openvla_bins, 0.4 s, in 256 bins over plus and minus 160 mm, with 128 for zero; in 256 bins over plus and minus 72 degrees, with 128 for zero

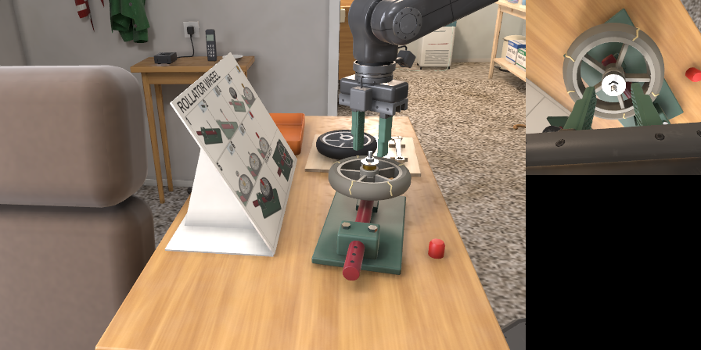R 194 -52 881, 4 91 41, 69 27 -67, 42. Camera 457, -4 -91 -41

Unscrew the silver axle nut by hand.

129 138 132 127 129 128 55
